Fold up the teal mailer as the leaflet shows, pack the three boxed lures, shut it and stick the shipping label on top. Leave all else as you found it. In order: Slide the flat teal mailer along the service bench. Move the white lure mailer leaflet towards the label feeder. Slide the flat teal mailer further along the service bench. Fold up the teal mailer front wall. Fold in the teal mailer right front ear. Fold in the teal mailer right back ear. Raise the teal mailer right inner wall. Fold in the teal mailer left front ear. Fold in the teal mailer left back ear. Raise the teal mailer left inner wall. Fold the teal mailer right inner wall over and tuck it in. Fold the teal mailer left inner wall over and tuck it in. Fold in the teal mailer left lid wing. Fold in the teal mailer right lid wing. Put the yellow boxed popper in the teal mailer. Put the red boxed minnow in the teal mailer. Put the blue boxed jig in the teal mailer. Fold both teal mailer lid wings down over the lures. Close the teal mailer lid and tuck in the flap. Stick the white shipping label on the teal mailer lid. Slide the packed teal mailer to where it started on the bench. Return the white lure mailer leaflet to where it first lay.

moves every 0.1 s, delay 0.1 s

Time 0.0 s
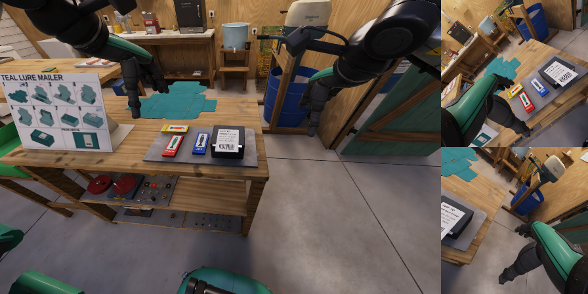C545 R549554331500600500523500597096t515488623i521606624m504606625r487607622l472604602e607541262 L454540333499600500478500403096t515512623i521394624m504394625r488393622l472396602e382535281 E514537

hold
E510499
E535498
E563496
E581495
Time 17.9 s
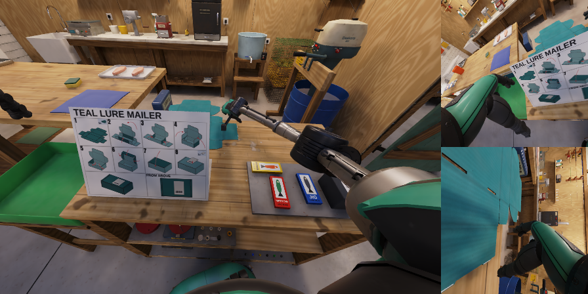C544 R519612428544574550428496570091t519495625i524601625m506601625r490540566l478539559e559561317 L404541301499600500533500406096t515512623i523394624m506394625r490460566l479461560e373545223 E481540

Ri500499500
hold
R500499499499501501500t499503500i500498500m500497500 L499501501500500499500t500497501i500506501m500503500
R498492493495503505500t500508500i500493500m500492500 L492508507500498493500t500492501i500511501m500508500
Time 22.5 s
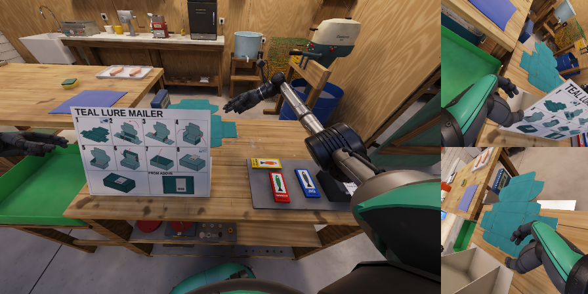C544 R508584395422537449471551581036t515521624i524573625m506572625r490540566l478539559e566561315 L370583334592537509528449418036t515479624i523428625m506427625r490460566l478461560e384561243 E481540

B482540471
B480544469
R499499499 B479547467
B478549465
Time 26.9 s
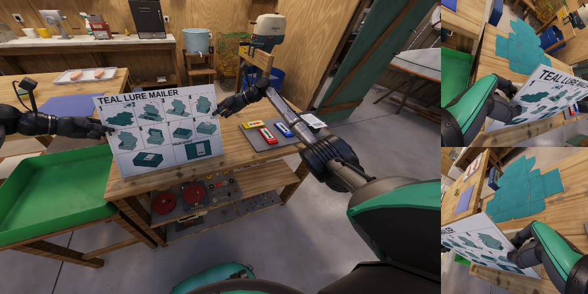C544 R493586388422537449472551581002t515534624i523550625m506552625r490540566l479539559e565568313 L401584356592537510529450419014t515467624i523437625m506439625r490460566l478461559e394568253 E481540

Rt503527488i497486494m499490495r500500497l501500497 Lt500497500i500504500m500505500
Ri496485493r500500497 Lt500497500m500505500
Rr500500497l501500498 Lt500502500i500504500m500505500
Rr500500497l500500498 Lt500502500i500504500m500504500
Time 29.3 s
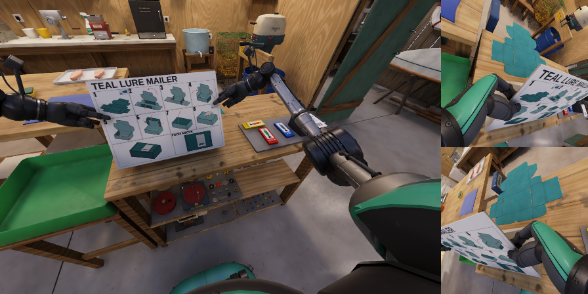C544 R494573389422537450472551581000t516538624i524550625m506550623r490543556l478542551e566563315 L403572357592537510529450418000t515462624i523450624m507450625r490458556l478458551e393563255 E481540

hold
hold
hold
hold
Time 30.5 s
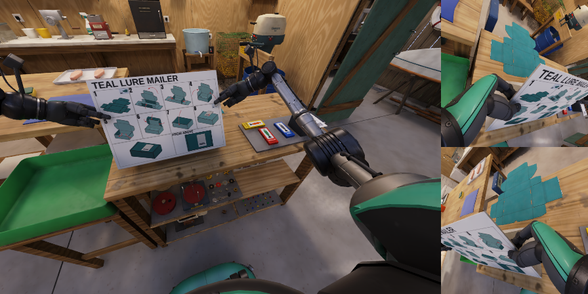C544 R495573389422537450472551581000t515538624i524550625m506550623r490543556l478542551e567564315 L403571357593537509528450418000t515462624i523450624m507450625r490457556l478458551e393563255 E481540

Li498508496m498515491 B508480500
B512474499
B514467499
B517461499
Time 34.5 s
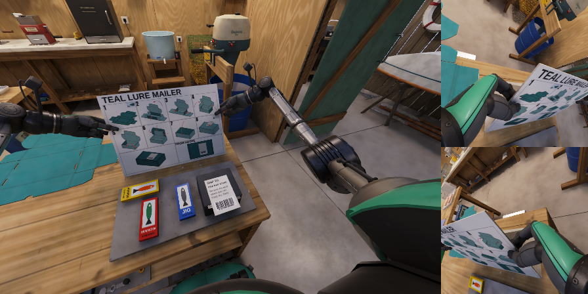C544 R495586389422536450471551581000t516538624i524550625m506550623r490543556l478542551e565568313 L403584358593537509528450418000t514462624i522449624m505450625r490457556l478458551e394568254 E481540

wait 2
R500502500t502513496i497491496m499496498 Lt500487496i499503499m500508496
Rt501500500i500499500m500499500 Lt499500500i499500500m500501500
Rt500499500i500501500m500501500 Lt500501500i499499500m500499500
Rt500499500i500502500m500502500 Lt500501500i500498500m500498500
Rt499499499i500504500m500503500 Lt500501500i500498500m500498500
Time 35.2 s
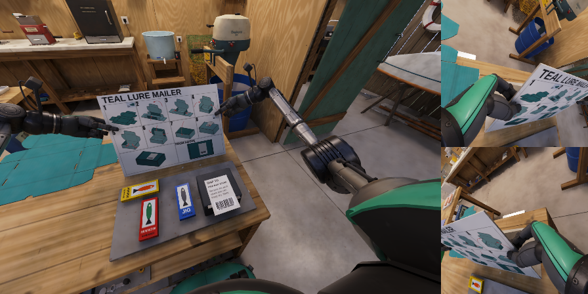C544 R496586389422536450472551581001t517535624i524550626m506551624r490543556l478542551e565568312 L403584358593537509528450418001t515464624i523449624m505449626r490457556l478458551e394568254 E481540

Rt499499499i500503500m500503500 Lt499502499i500497500m500497500
Rt499493500i500512500m500510501r500499504l500499503 Lt500508500i500490501m500488500r500502503l500502503
Rt499487500i500516500m500515501 L501500500t500513500i500485501m500484500r500503504l500501503
Rt499490500i500514500m500513501r500498506l501498506 Lt500509501i501487501m501487500r500502507l501502506
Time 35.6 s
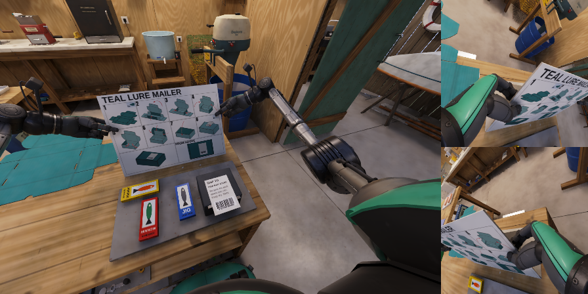C544 R495586388422537450472551581009t516532624i524556625m506556624r490543557l478542552e566568312 L403584358593537509528450418009t514468624i523444625m505443625r490457557l478459551e394568254 E481540

Rt500496500m500508501r500500504l500499503 Lt500504500l501500504
Rr500501503l500500503 Lr500501503l500500503
Rr500500502l500500502 Li500499500r500500502l500500502
Lr500500502
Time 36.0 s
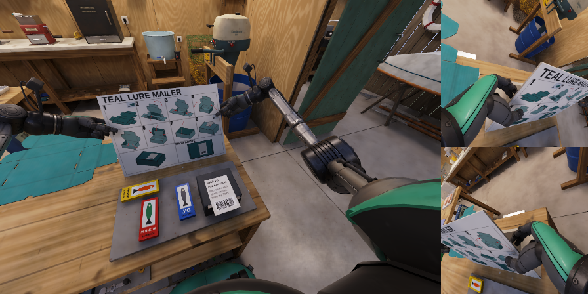C544 R495586388422537450472551581032t515523624i524570625m506570625r490542563l478540558e566568312 L404585358593537509528450418031t515476624i524431626m506431625r490460564l478460558e395568254 E481540

Rr500499501
R504499501t500495500i500506500m500506500r500499501l501500501 L495500498t500505500i500494500m500494500r500500501l501500501
R511499505t500493500i500508500m500508500r500499501 L487500493500499500500t500508500i500492500m500492500r500500501
R520500509r500499501l500499501 L478500489l500501501
R529500511r500500501l500499501 L470500487l500501501
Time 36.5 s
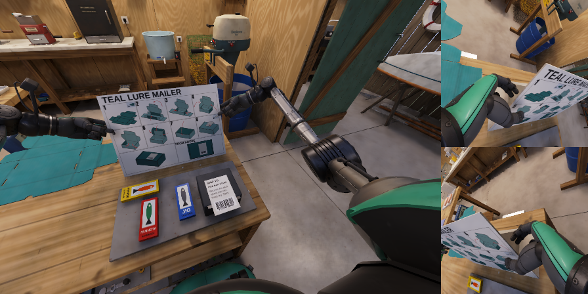C544 R500586391422536450471551581045t515517624i524577625m506577625r490540565l479540559e566567313 L399585355592537510529450419045t515483624i524423626m506423625r490460566l479460559e393567252 E481540

R534500506 L469499483
R536499497 L473499476
R528499492 L483500477
R515499494500499500500 L493499486
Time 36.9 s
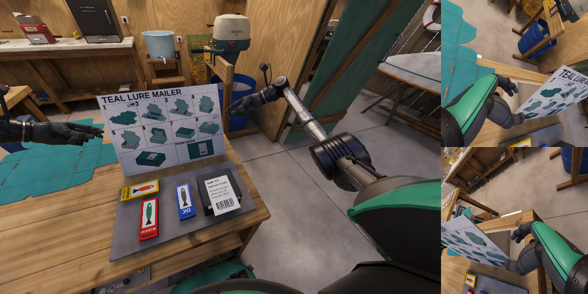C544 R512586391422537450472551581046t515516624i524578625m506578625r490540566l479539560e570565312 L388585347592537510529450419047t515484624i524423626m506423625r490460566l479461560e390566249 E481540

hold
L499500501
hold
hold
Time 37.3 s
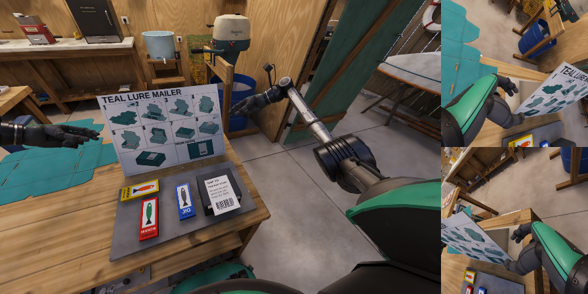C544 R514586390422536449471551581046t515516624i524578625m506578625r490540566l479539560e572566312 L387585346592537510529450419047t515484624i524423626m506423625r490460566l479461560e389567246 E481540

R500499499
R499498499501500499500t500503500i500497500m500497500 L500499500501500501500t500496500i500503500m500503500
R497495497506501496500t500509500i500492500m500491500 L497501504503499507500t500491500i500509500m500509500
R494491495512501493500t500512500i500488500m500488500 L495502508505499513500t500488500i500512500m500512500
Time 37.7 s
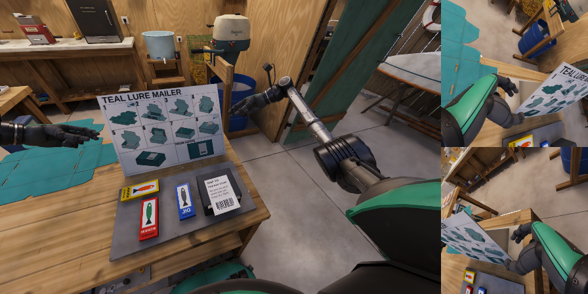C544 R514585390423540451472549583039t515520624i524574625m506574625r490540566l479539560e573566311 L387585347591540511531452418039t515480624i524426626m506426625r490460566l479461560e389567246 E481540

R493489493515501492500t500503500i500498500m500498500 L494502510506499516500t501491499i500504499m500504499r500500499l500500499
R492488493516500492500t501514497i499493499m500494498r500500498l500501498 L494501510507499517500t500501500i500502500m500501500r500499500l501500500
R491489493516500491500t500502500i500496500m500497500r499500500l501500500e516500492 L493501510507499517500t500498500i500502500m500502500r500499500
R491489493515501491500t500501501r500500501 L493503510507499517500t501492499i499505499m500505499r500500499l500500499
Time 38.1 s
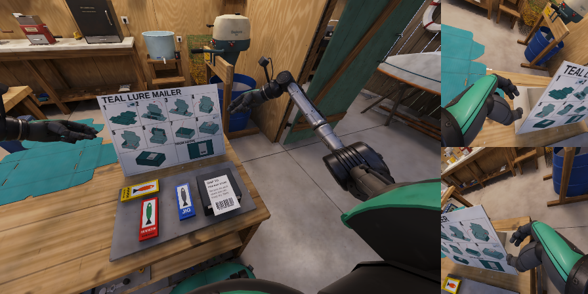C544 R511581388429559463478532592018t516532623i523565625m506565625r490540565l479539559e580568307 L384586351579559516541469415027t515474624i524433625m506432625r490459566l479461560e388567246 E481540

R490489493515501492500t500507499i500496499m500495499r500500499l500500499 L494503510507498517500t502478494i499511497m500511496r500500497l500500498
R490490494516501492500t500499500i501500500m500499500r500500501l499500500 L494503510507498517500t500500501i500501500m500501500r500501500l500500501
R490490494516500491500i500501500m500501500r500500501l500500501 L494503510507499517500t500498500i500502500m500502500r499500500l500499500
R490491494516500491500r500500501 L494503510507499517500t499510503i501495502m500495502r500500502l500500501e497500495
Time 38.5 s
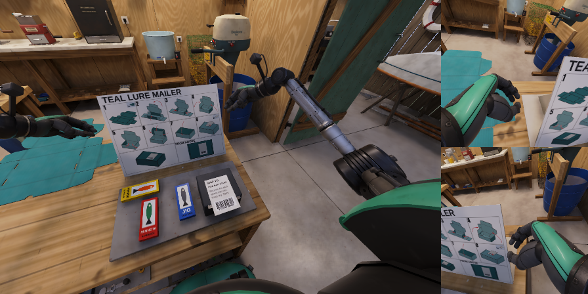C544 R507578386437575479482513598018t515531624i524564625m506564625r490540566l478539559e585568305 L380588356561575524548488413012t516465623i523438624m506438624r490460565l479461559e388568244 E481540

R490490494516501492500l501500500 L494504510507498517500t499506501
R489491493516501492500 L494504511507498517500
R489491494516500491500 L495504511507499517500
R489492494516500491500 L495503510507499517500
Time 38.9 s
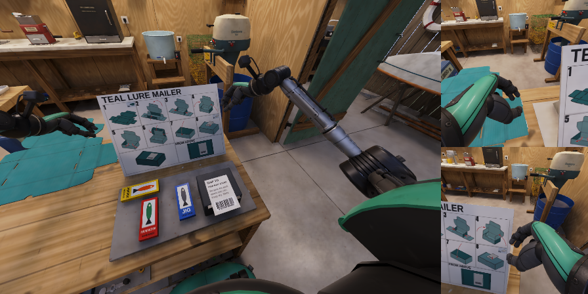C544 R503574384447585498483491598020t515529624i523565625m506565625r490540566l479539560e587567303 L377590361541585533550509414020t515470624i524435626m506435625r490460566l479461560e387568243 E481540

R490493495516501491500 L494504510507499517500
R490493494516501491500 L494504510507498517500
R490493494516500491500 L495505510507498517500
R490493495516500492500 L495504510507499517500
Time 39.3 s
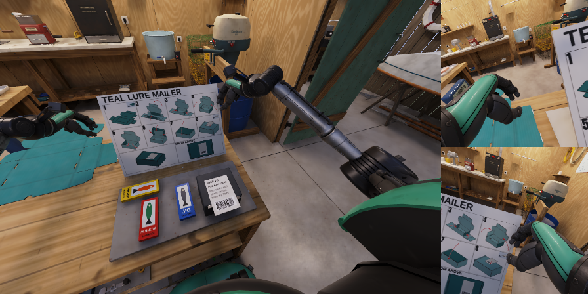C544 R500572383458589517482473595020t515529624i523565625m506565625r490540566l479539560e587568303 L374592365521589541547527416021t515471624i524435626m506435625r490460566l479461560e388569242 E481540

R490495495516501492500 L494504510507499517500
R490495495516501491500 L494505510507499517500
R491495496515501491500 L494506510507498517500
R491495496515500491500 L495505511507498517500
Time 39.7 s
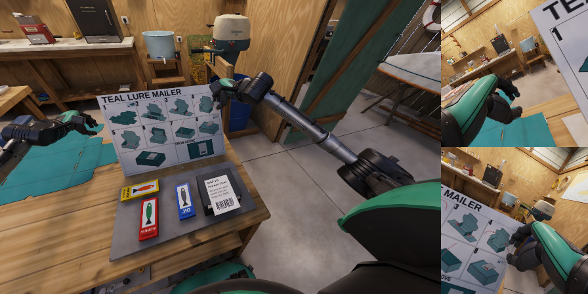C544 R496570382469587538478455586020t515529624i523565625m506565625r490540566l479539560e586569303 L370594369498587549539546420021t515471624i524435626m506435625r490460566l479461560e390572242 E481540

R492496496516500491500 L494505511507499517500
R492497496515500492500 L495505510506499515500
R495497498509500495500 L497503505504499510500
R498499499
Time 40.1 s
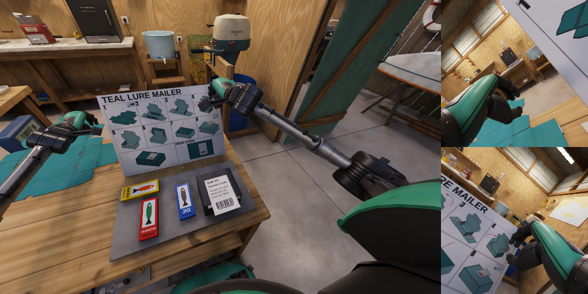C544 R493568381479580556472441575020t515529624i523565625m506565625r490540566l479539560e584571303 L367596374479580556528560425021t515471624i524435626m506435625r490460566l479461560e394576245 E481540

R500500500501500500500 L500499500
hold
hold
hold
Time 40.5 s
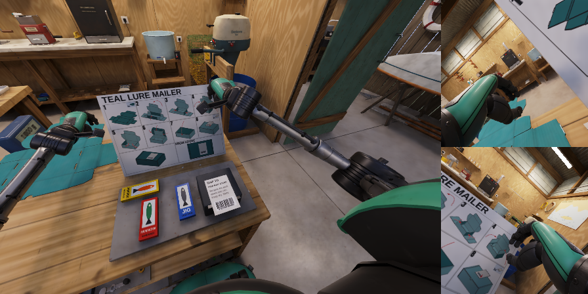C544 R493568381480580557471440574020t515529624i523565625m506565625r490540566l479539560e584572302 L367596374477579557528561426021t515471624i524435626m506435625r490460566l479461560e395578245 E481540

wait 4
B500501500
B500506500
B500513500
B500521500
B500528500
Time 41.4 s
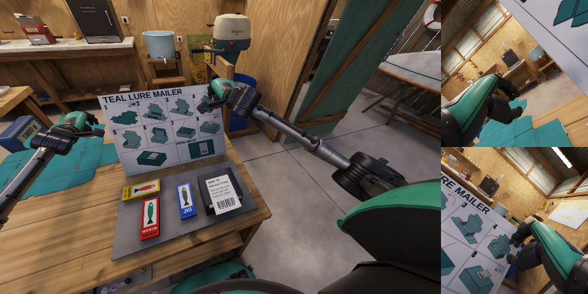C544 R493568381479580557472440574020t515529624i523565625m506565625r490540566l479539560e583572302 L367596374477579557527561426021t515471624i524435626m506435625r490460566l479461560e394578244 E481540

R497499499 B499534501
B499540501
B499546500
B500551500
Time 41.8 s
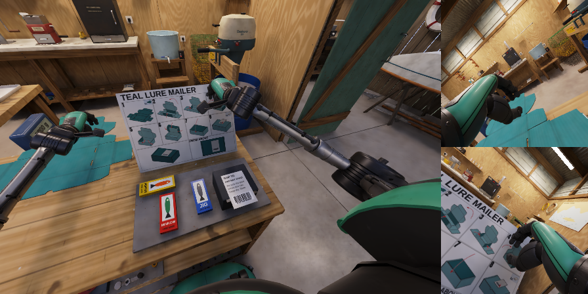C544 R493568381479580557471440574020t515529624i523565625m506565625r490540566l479539560e584572302 L367596374477579557528561426021t515471624i524435626m506435625r490460566l479461560e395578245 E481540

B499555501
B499559501
B499562500
B499563500
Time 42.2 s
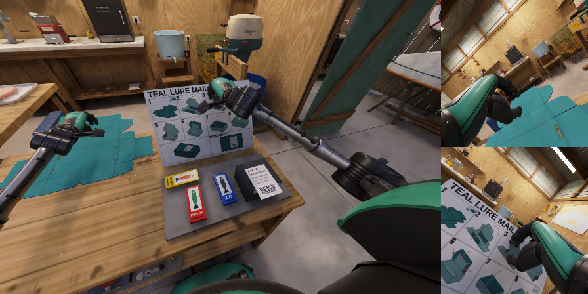C544 R493568381480580557471440574020t515529624i523565625m506565625r490540566l479539560e584572302 L367596374477579557528561426021t515471624i524435626m506435625r490460566l479461560e395578245 E481540

B499564501
B499565501
B499565500
B499563500
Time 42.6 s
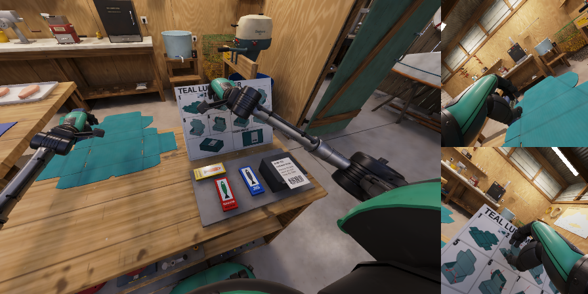C544 R493568381480580557471440574020t515529624i523565625m506565625r490540566l479539560e581572301 L367596374477579557528561426021t515471624i524435626m506435625r490460566l479461560e392578244 E481540

B499561501
B499558501
B499554500
B500549500
